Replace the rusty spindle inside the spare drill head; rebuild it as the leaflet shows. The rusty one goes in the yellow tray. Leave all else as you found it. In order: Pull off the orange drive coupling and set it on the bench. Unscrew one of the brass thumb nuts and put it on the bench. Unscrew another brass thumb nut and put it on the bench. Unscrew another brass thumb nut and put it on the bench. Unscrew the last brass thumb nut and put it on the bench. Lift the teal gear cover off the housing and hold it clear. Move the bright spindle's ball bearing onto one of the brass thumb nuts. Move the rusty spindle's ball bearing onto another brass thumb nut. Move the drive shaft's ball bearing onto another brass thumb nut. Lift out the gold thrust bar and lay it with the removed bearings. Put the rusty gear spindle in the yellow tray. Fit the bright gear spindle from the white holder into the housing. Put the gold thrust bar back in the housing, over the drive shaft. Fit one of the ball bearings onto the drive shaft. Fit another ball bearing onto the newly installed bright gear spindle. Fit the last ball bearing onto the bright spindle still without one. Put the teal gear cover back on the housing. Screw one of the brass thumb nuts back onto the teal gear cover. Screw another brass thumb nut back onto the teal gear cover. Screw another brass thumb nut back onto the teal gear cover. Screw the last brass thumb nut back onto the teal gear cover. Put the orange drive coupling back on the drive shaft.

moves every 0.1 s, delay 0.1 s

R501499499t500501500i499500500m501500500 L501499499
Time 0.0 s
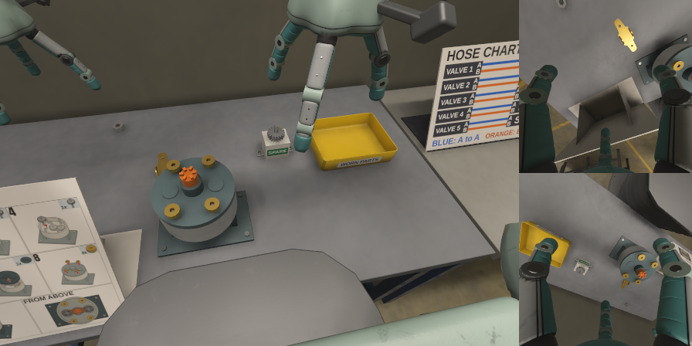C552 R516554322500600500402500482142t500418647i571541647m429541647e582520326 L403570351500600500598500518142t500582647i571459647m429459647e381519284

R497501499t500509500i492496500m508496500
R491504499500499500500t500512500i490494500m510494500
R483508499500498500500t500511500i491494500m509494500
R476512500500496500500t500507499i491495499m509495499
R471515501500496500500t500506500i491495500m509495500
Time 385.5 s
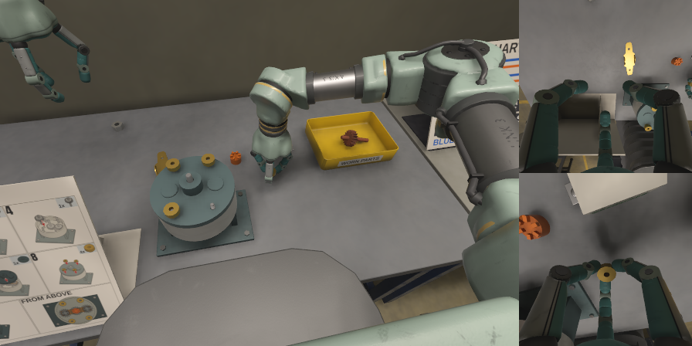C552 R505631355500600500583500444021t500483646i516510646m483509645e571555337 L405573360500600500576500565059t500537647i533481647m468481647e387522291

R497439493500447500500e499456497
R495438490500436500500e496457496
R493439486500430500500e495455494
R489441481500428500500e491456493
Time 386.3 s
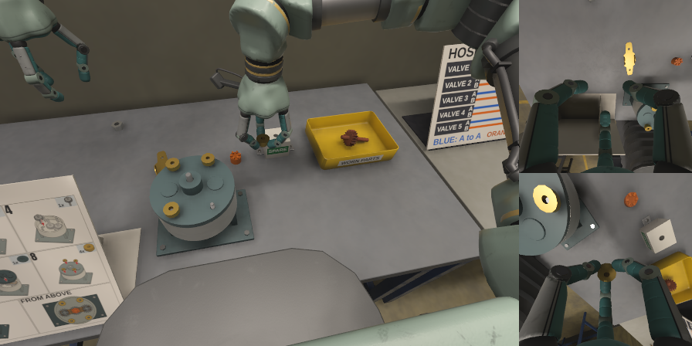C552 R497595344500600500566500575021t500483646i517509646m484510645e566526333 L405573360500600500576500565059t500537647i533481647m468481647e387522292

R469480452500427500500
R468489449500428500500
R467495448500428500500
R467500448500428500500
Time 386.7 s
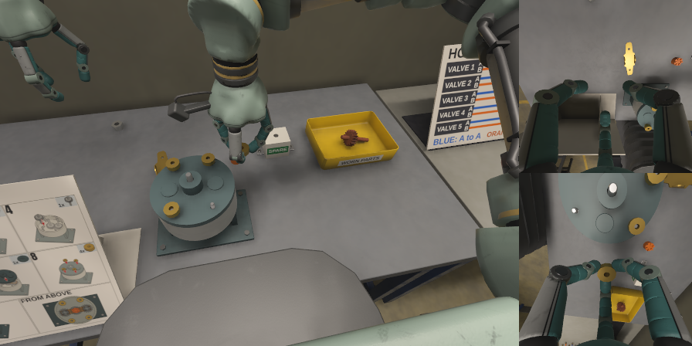C552 R487590329500600500492500600021t500483646i517509646m484510645e556520332 L405573360500600500576500565059t500537647i533481647m468481647e387522292

R468506449500427500500
R473514457500432500500
R482523470500441500500
R491525483499457500500
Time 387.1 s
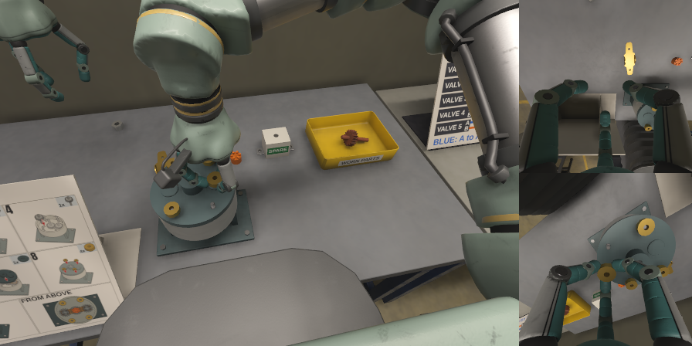C552 R478594315500600500425500566021t500483646i517509646m484510645e544520332 L405573360500600500576500565059t500537647i533481647m468481647e388522292

R497521493499474501500
R500512497
hold
hold
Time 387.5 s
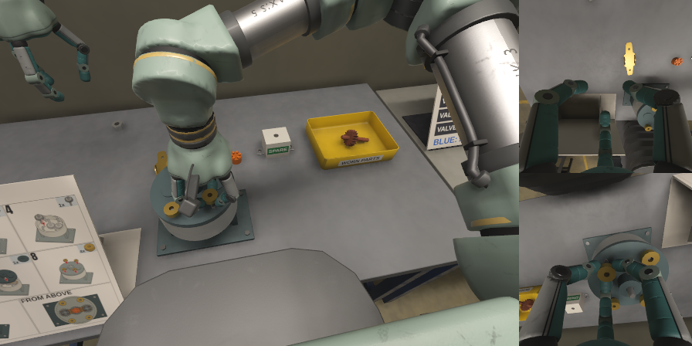C552 R476600313499600499412500548021t500483646i517509646m484510645e542523333 L405573360500600500576500565059t500537647i533481647m468481647e388522292

Ri481488489m517493492
hold
hold
hold
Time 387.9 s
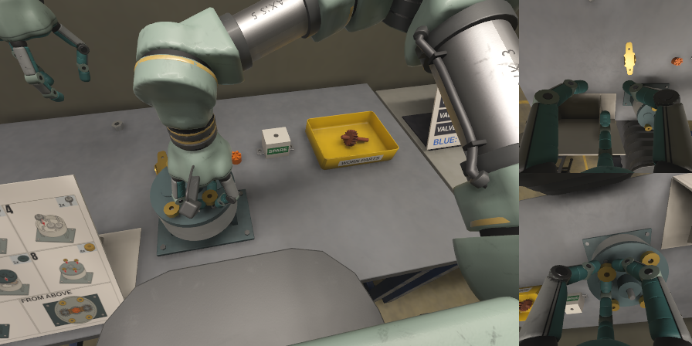C552 R476600313499600499412500548021t500483646i517509646m484510646e542523333 L405573360500600500576500565059t500537647i533481647m468481647e388522292

hold
R502499499
R503499499
hold
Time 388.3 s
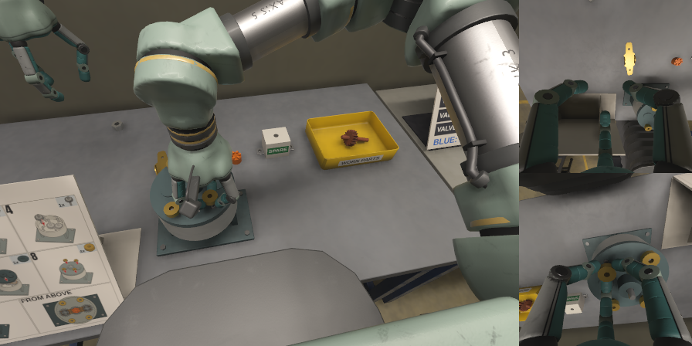C552 R476600313499600499412500548021t500483646i517509646m484511646e542523333 L405573360500600500576500565059t500537647i533481647m468481647e388522292

hold
Ri480490488m516491491
hold
hold
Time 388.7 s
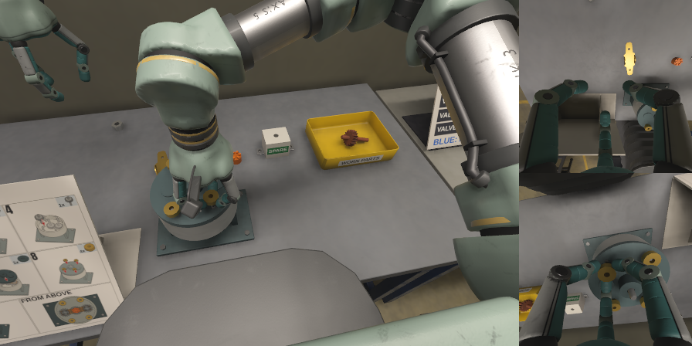C552 R477600313499600499412500548021t500483646i517509646m484510646e542523333 L405573360500600500576500565059t500537647i533481647m468481647e388522292

R501499499
hold
R500500499
R500501499
R500502499
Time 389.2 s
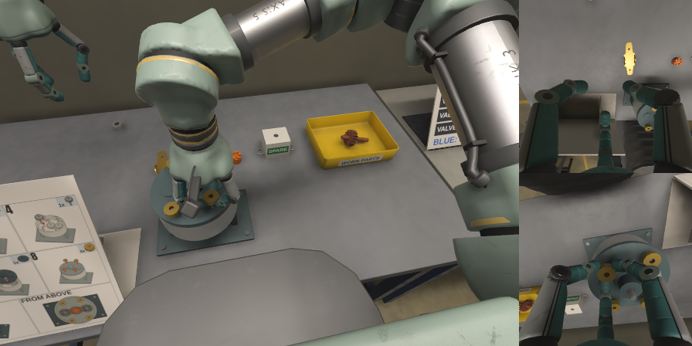C552 R477600313499600499412500548021t500483646i516509646m483510646e542524333 L405573360500600500576500565059t500537647i533481647m468481647e388522292

R501503499
R501504499
R501505499
R501505499
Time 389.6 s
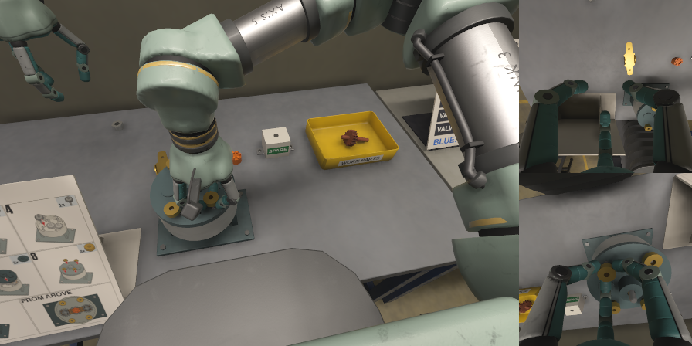C552 R476602313500600499412500548021t500483646i516509646m483510646e542525333 L405573360500600500576500565059t500537647i533481647m468481647e388522292

R501505499
R501505499
R501505499
R501504499
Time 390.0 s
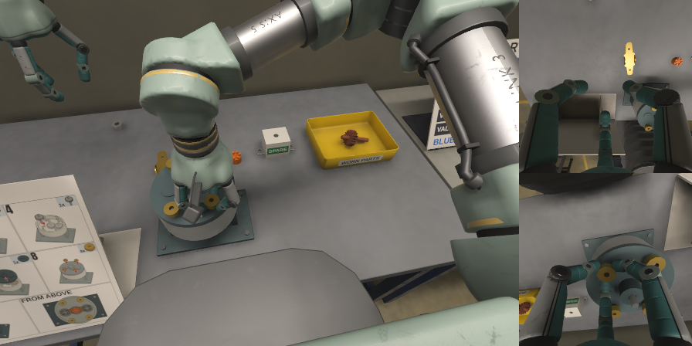C552 R476604313500600499412500548021t500483646i516509646m484510645e541526334 L405573360500600500576500565059t500537647i533481647m468481647e388522292

hold
hold
R501499499
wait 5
R501499500500514500500
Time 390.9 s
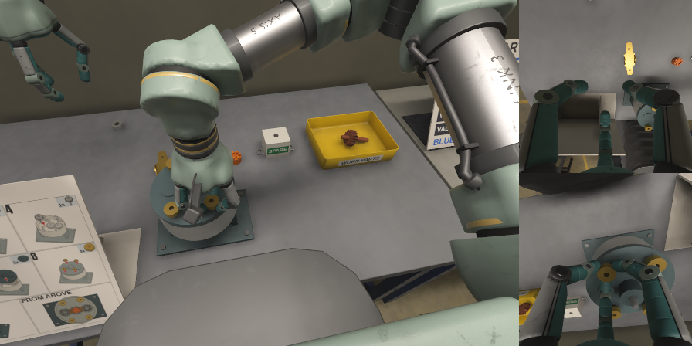C552 R476604313499600499412500548021t500483646i516509646m483509645e541526334 L405573360500600500576500565059t500537647i533481647m468481647e388522292

R501499500500529500500
R501499500500548500500
R501499500500561500500
R501499500500569500500
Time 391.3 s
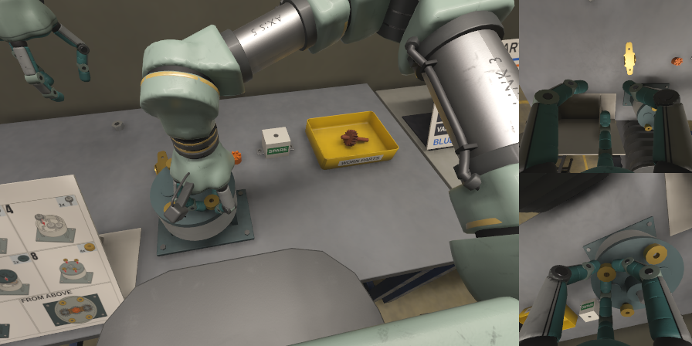C552 R476604313500600499439500580021t500483646i517509646m484510645e541527335 L405573360500600500576500565059t500537647i533481647m468481647e388522292

R501499500500573500500
R502499500500574500500
R502499500500574500500
R502499500500574500500
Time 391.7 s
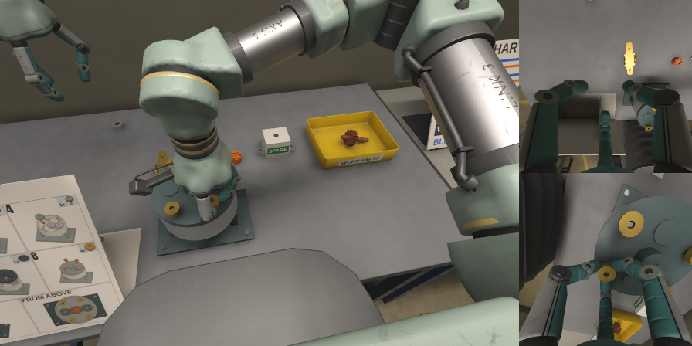C552 R476604313499600499515501599021t500483646i517509646m484510645e542531336 L405573360500600500576500565059t500537647i533481647m468481647e388522292

R502499500500574499500e502517505
R503499500500574499500
R503499500500574499500
R503499500500575500500
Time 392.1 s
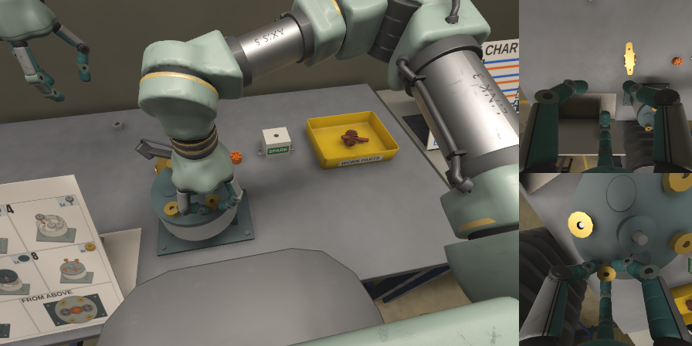C552 R476604313500600500582501557021t500482646i517508646m484509645e542536337 L405573360500600500576500565059t500537647i533481647m468481647e388522292

R503499500500575500500
R503499500500575500500
R504499499500574499500
R504499499500574499500
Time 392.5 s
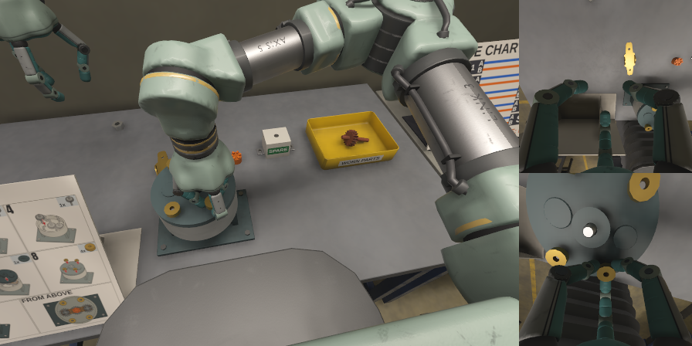C552 R476604313499600500598501479021t500482646i517508646m484509645e542541338 L405573360500600500576500565059t500537647i533481647m468481647e388522292

R504499499500574499500t501514493i481491489m516493492e500522503
R504499499499575500500
R503499498499575500500
R503499498499574500500
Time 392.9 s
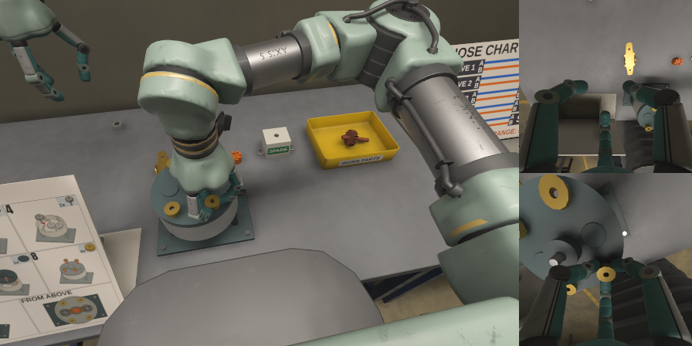C552 R476604313499600500551500414021t500482646i516508646m484510646e542547338 L405573360500600500576500565059t500537647i533481647m468481647e388522292

R503499498499574499500
R503499498499574499500
R503499498500574499500
R502499498500574499500
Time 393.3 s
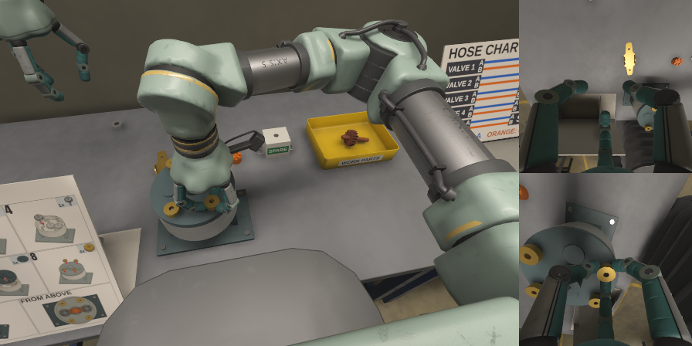C552 R476604313499600500473500404021t500483646i516509646m483510646e541554339 L405573360500600500576500565059t500537647i533481647m468481647e388522291

R502499498500574500500e496526499
R502498498499574500500
R502499498499574500500
R501499498499574500500
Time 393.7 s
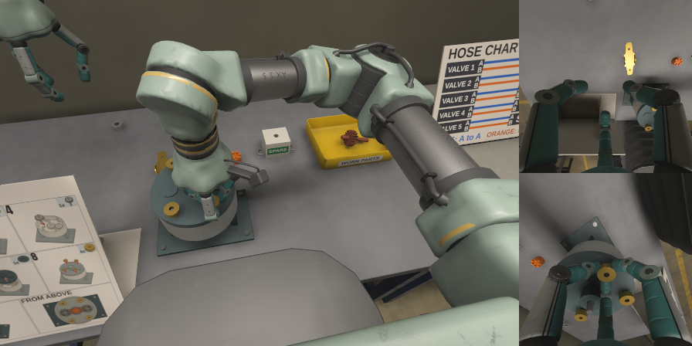C552 R477604313499600500411499454021t500483646i517509646m484510646e540562338 L405573360500600500576500565059t500537647i533481647m468481647e388522292

R501499498500570500500
R501498498500551500500t501514493i481492489m516491491
R501498499500529500500
R501498499500512500500
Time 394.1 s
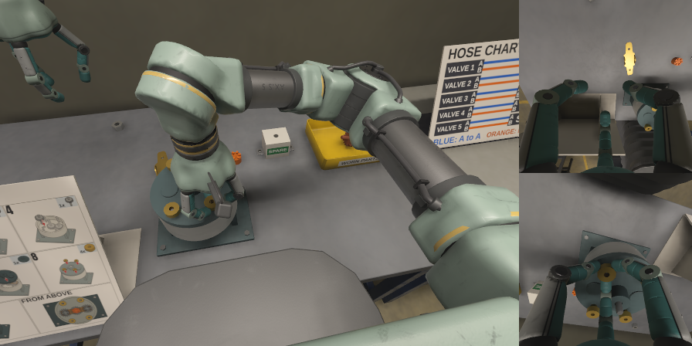C552 R477604313500600500401500515021t500483646i517509646m484510646e538567338 L405573360500600500576500565059t500537647i533481647m468481647e387522292

hold
hold
hold
R501497499500497500500t501507497i490495495m508495496
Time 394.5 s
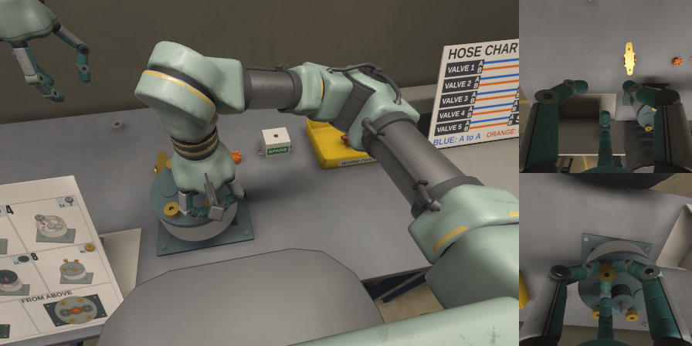C552 R477604313500600500402500519021t500483646i517509646m484510646e538568338 L405573360500600500576500565059t500537647i533481647m468481647e387522292

R501495499500493500500t500501500i499500500m501500500
R501495499500483500500t500499500i501501500m499501500
R501496499500471500500t500497500i502501500m498501500
R501497499500454500500t500497499i503501499m498502499
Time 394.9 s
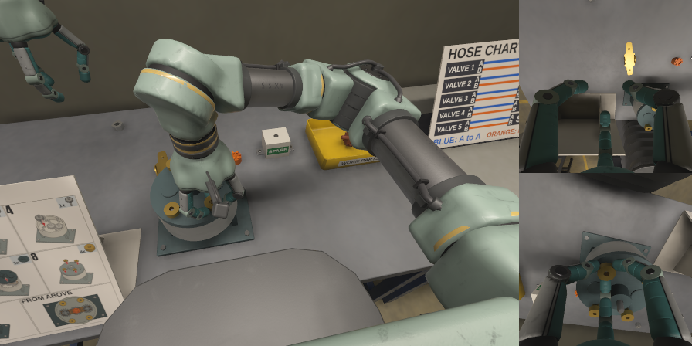C552 R476603313500600500400500503026t500481646i518511646m481511646e538565338 L405573360500600500576500565059t500537647i533481647m468481647e387522292

R501498499500440500500e505485502
R501499499500431500500t500498500m499501500
R501499499500427500500t500497501i501501501
R501499499500425501500m499500501
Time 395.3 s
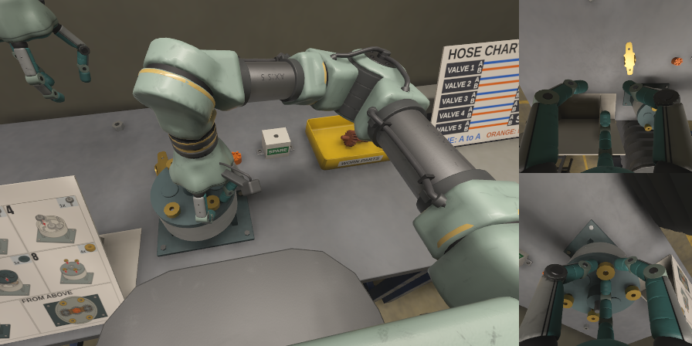C552 R476604313500600500421500438031t500478646i521512646m480512646e540560338 L405574360500600500576500565059t500537647i533481647m468481647e387522292

R501498499500425501500t500498501i501501501m499500501
R501499499500425501500t500498500
R501499499500425500500m499500500
R501499499500425500500
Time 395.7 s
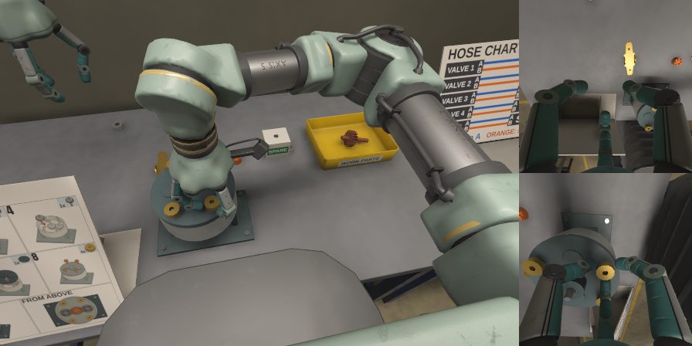C552 R476604313500600500493500400034t500475647i521512646m479512647e541552339 L405574360500600500576500565059t500537647i533481647m468481647e387522292

R501498500500425500500
R501498499500425501500e502482498
R502498499500425501500
R502499499500425501500
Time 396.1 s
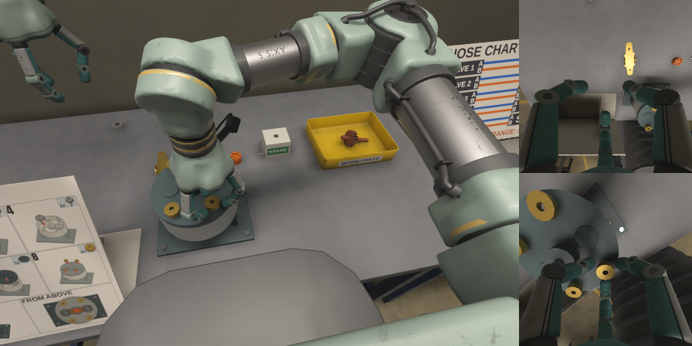C552 R476603313500600499569500427034t500475646i521512647m478512646e542545338 L405573360500600500576500565059t500537647i533481647m468481647e388522292

R501498500501424501500
R501499499501424500500
R501499499501425500500
R501499499500425500500
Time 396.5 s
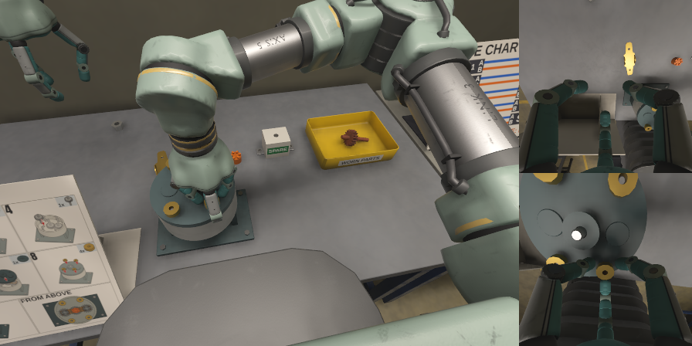C552 R476603313500600500600500503034t500475646i521512647m478512646e542538337 L405573360500600500576500565059t500537647i533481647m468481647e388522292

R501499499500425500500
R501498499500425500500
R501499499500425500500e500490498
R501499499500424500500
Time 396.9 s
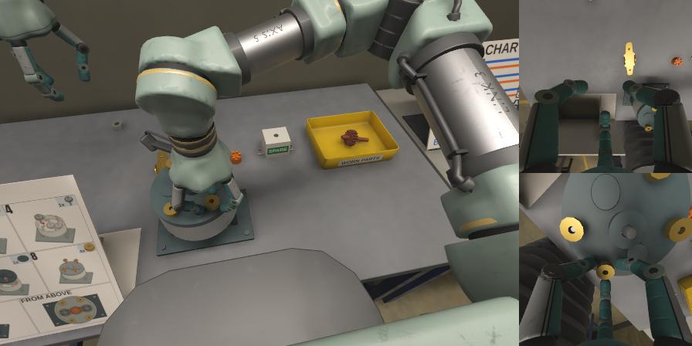C552 R476603313500600500566500575034t500475646i521512647m478512646e541532336 L405573360500600500576500565059t500537647i533481647m468481647e388522292

R501499499500424500500
R501499499500424500500
R501499499500428500500
R501499499500448500500
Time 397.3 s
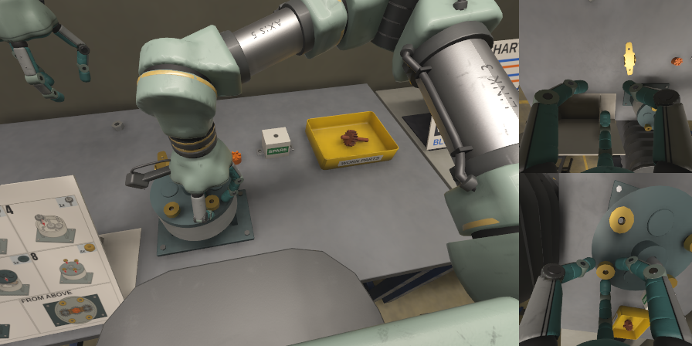C552 R476603313500600500488500599034t500475646i521513646m478512646e541529335 L405573360500600500576500565059t500537647i533481647m468481647e388522292

R501498499500471500500
R501499499
hold
hold
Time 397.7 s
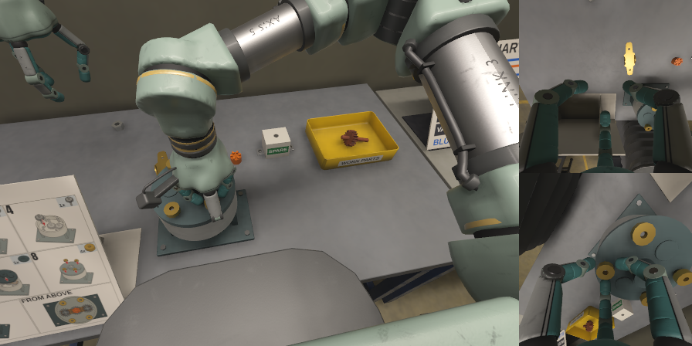C552 R476603313500600500464500593034t500475646i521513647m478512646e541528334 L405573360500600500576500565059t500537647i533481647m468481647e388522292

hold
Rt500505500i496497500m504498500
R501499499500503501500
R502499499500507501500t500505500i496497500m504498500
R502499499500514500500t500504500i496498500m504498500
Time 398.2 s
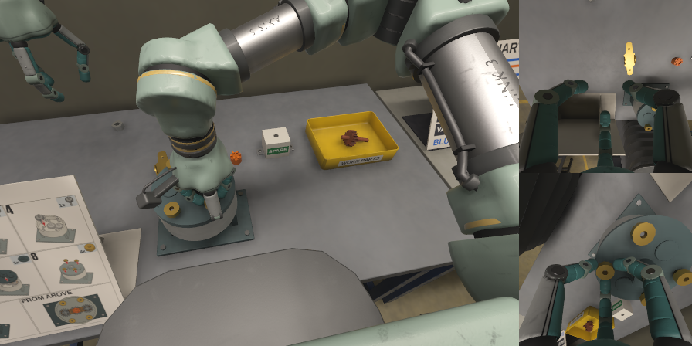C552 R476603313500600500466500594026t500479647i518510647m482511647e541528334 L405573360500600500576500565059t500537647i533481647m468481647e388522292

R502499499500527500500t500505498i494497497m506497497
R501499499500540500500t500509496i487493493m511494494
R501499499500554500500t500511494i483492490m514491492
R501498499500564500500t500512494i482492491m514491492
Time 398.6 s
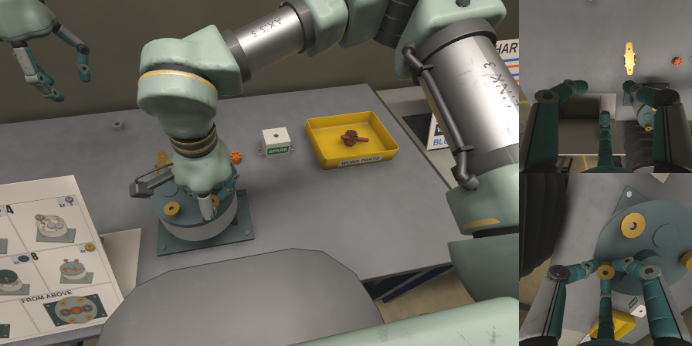C552 R476603313500600500503500600022t500481646i517509646m484510646e541530335 L405573360500600500576500565059t500537647i533481647m468481647e388522292

R501498499500570500500i483492491
R501498499500572500500i482492490m515490491
R502498499500572500500t500514493i480491488m518489489e504517505
R502498499500572500500t500516492i478489487m520488488
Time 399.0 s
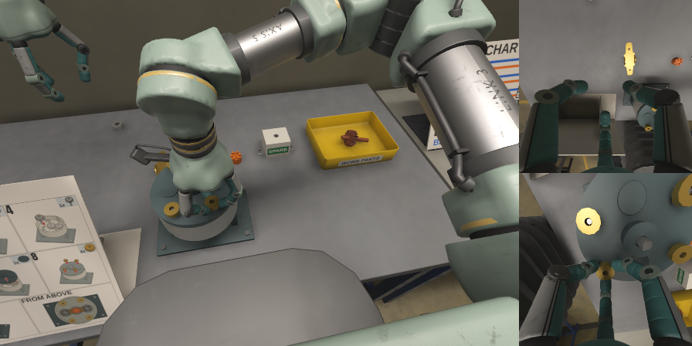C552 R476604313500600500572500569021t500482646i517508646m484509645e541533336 L405573360500600500576500565059t500537647i533481647m468481647e388522292

R502498499500573500500i477489486m521487487
R501497499500573500500
R501497499500573500500
R501497499500573500500
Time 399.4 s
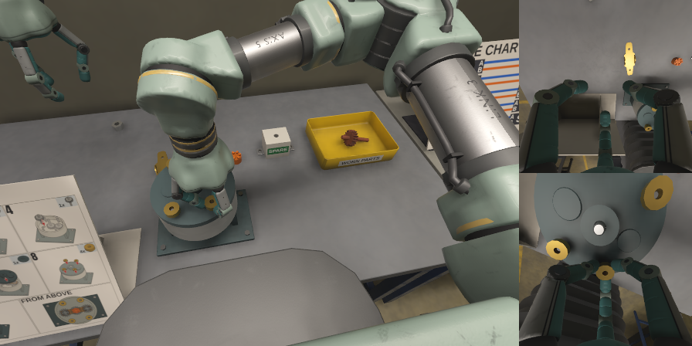C552 R476603313500600500600500496021t500482646i517508646m484509645e542539337 L405573360500600500576500565059t500537647i533481647m468481647e388522292

R501498499500573500500
R501497499500573500500e500521503
R501497499500573500500
R501497499500573500500
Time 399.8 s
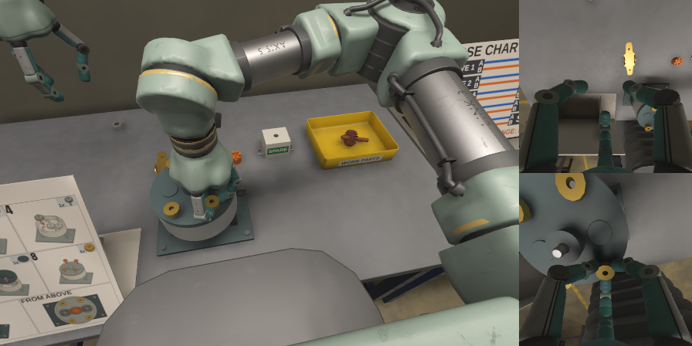C552 R476603313500600499566500425021t500482646i516508646m484509646e542545338 L405573360500600500576500565059t500537647i533481647m468481647e388522292

R501497499500573500500
R501498499500573500500i477490486
R501497499500573500500
R501497499500573500500
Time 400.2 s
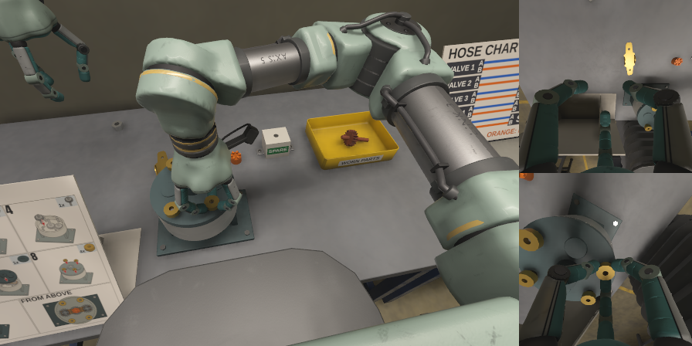C552 R476603313499600500492500400021t500482646i516508646m484510646e541551339 L405573360500600500576500565059t500537647i533481647m468481647e387522292

R501497499500573500500
R501497499500573500500e495523499
R501497499500573500500
R501497499499573500500i476491486
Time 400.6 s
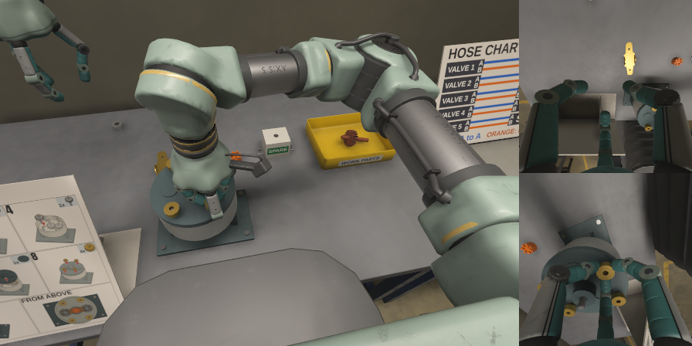C552 R476604313500600500422500437021t500482646i516508646m484510646e540559339 L405573360500600500576500565059t500537647i533481647m468481647e388522292

R501497500499572500500
R501497500500569500500
R501497500500550500500
R501497500500529500500
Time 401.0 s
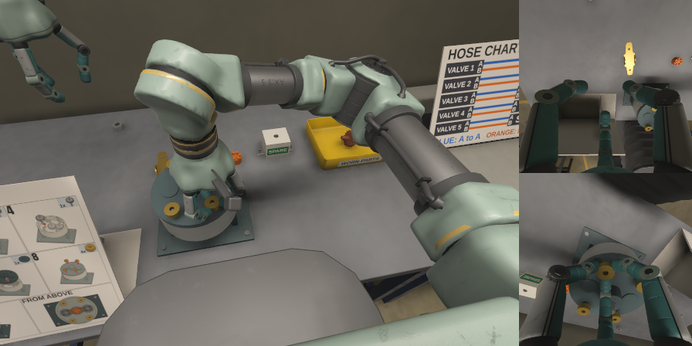C552 R476604313500600500400500506021t500482646i516509646m484510646e538566338 L405574360500600500576500565059t500537647i533481647m468481647e387522292

hold
hold
hold
hold
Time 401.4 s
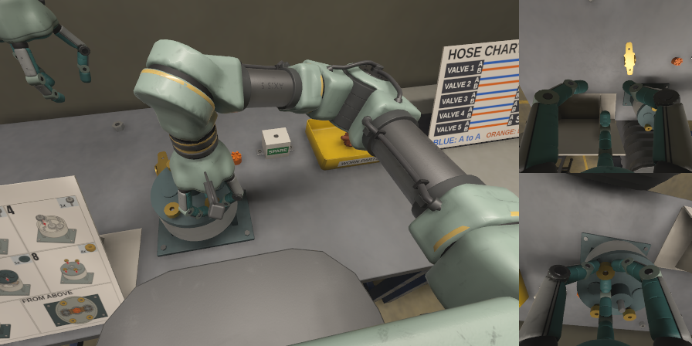C552 R476604313500600499401500517021t500482646i516509646m484509646e538567338 L405574360500600500576500565059t500537647i533481647m468481647e388522292

R501499499500500500500
hold
hold
hold
R501499499500500500500
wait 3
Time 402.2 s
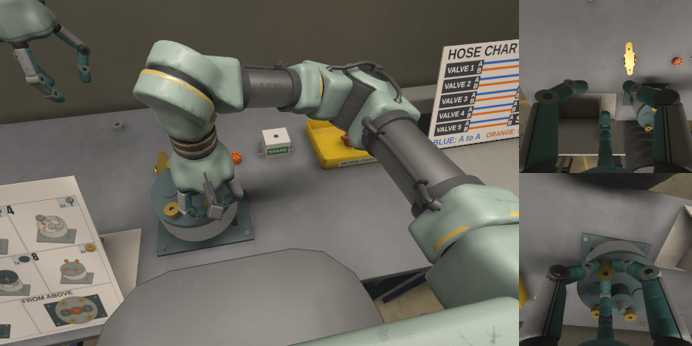C552 R476604313500600499402500517021t500482646i516509646m484509646e538567338 L405574360500600500576500565059t500537647i533481647m468481647e387522292

R501498500500497500500t500512494i483493491m515491491
R501497500501492500500t500503499i495498498m505497498
R501496500501482500500t500499500i501500500m499500500
R501497500501470500500t500498500i502501500m498501500
R502497500500454500500t500497500i502501500m498502500
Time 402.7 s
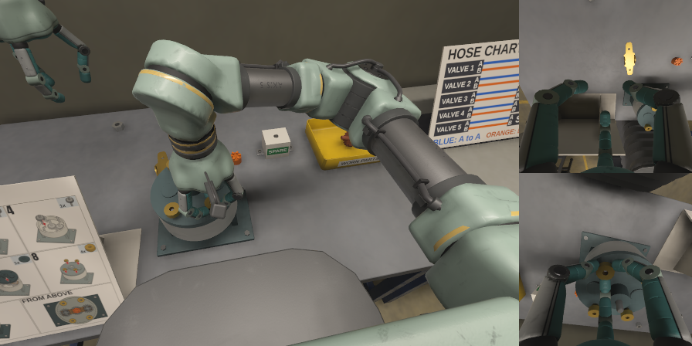C552 R476604313500600500400500506024t500480646i518510646m482509646e538565338 L405574360500600500576500565059t500537647i533481647m468481647e387522292

R502498499500440500500i502501500m498502500
R502498499500431500500
R501499499500427500500t500499500i502501500m498501500
R501499499500425500500t500498500i502501500
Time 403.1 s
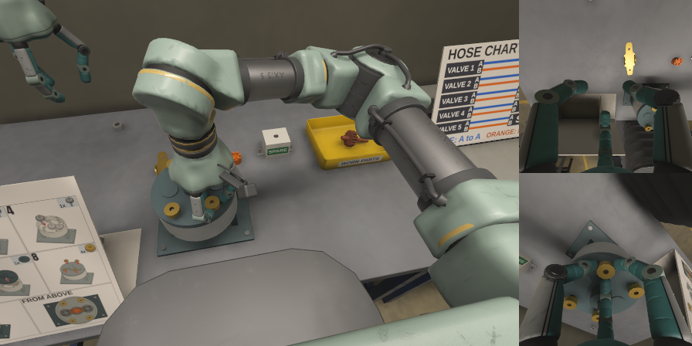C552 R476603313500600500417500445029t500477646i520511646m480511646e540557339 L405574360500600500576500565059t500537647i533481647m468481647e387522292

R501499499500425500500m498501500e506480501
R501498499500425500500t500498500i501501500
R501498499500425500500
R501498499500425500500
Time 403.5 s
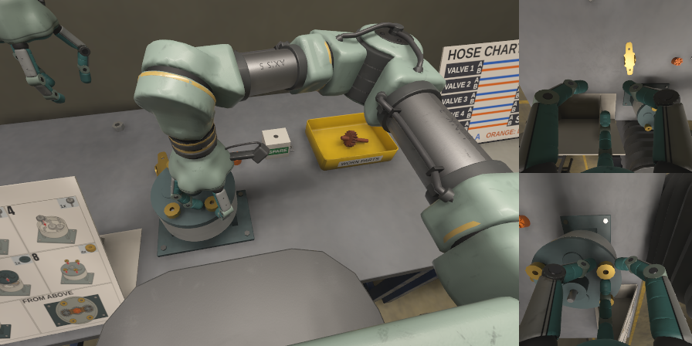C552 R476604313500600500484500401034t500475646i521512646m478512646e541551339 L405574360500600500576500565059t500537647i533481647m468481647e387522292

R502499499500425500500
R502499499500425500500
R502499499500425501500
R501498499500425501500e501484497
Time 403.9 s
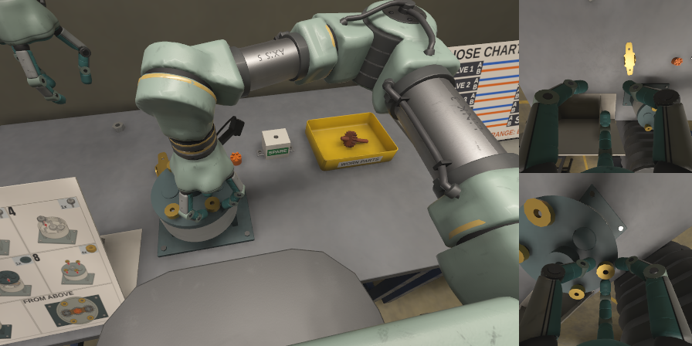C552 R476604313500600500563500422034t500475646i521512646m478512646e542544338 L405575360500600500576500565059t500537647i533481647m468481647e387522292

R501498499500424500500
R501498499500424500500
R501498499500424500500
R501498499500425500500
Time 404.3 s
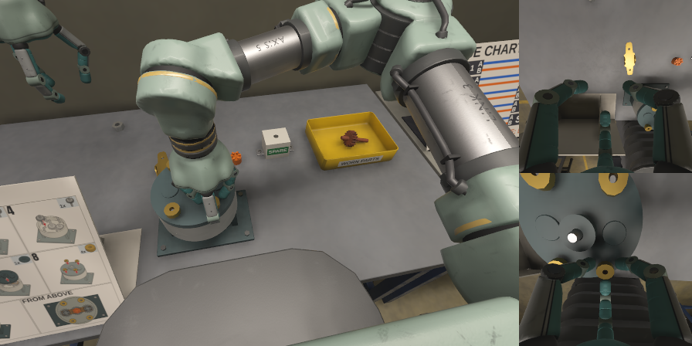C552 R476603313500600500600500494034t500475646i521512646m478512646e542537337 L405574360500600500576500565059t500537647i533481647m468481647e387522292

R501499499500425500500
R501499499500425500500
R501499499500425501500
R501499499500425501500
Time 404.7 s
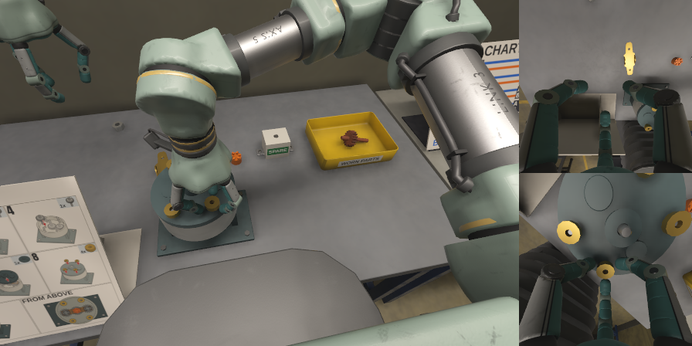C552 R476603313500600500572500570034t500475646i521512646m478512646e541532336 L405574360500600500576500565059t500537647i533481647m468481647e387522292

R502498499500425501500e501490497
R502498499500425500500
R502498499500428500500
R501499499500447500500
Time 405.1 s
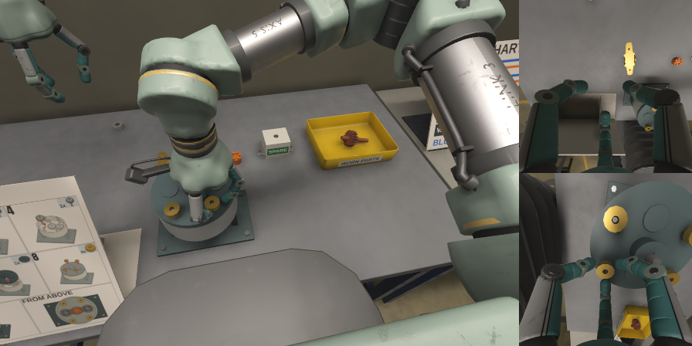C552 R476603313500600500497500600034t500475646i521513646m478512646e541528334 L405574360500600500576500565059t500537647i533481647m468481647e387522292

hold
hold
hold
hold
